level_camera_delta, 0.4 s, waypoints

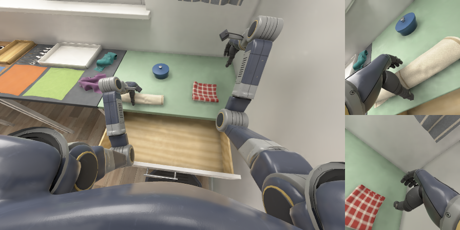R 276 364 534, 2 99 14, 12 -14 98, 60, tips 15 9 124, 21 84 125, 4 84 125, -13 84 122, -27 87 109. L -226 559 451, 0 100 0, -12 0 -99, 95, tips 15 8 124, 21 -102 125, 4 -102 125, -13 -103 122, -28 -101 104. Base. Head 7 60. Camera 1396, 0 87 50, 100 0 0

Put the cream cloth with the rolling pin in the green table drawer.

R500500500t500500500i500500500m500500500r500500500l500500500 L501512500500500500499t500500500i500500500m500500500r500500500l500500500 B500500500
